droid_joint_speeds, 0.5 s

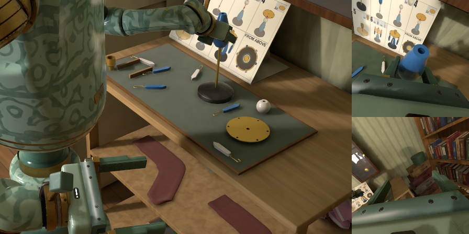R joints -52 46 41 125 -40 32 -86, 359 -391 1085, 87 49 -7, 46 -85 -25, 110. L joints -10 25 5 123 9 -107 -77, 358 495 931, 34 74 -57, 91 -41 2, 52. Torso joints 389. Base. Camera 512 -1008 1656, -15 81 -56, 98 21 4

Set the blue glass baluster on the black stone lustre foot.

[0.00, 0.00, 0.00, 0.00, 0.00, 0.00, 0.00, 0.00, -0.05, 0.04, -0.21, -0.41, -0.29, 0.41, 0.23, 0.61, 0.000, 0.000, 0.000, 0.000]
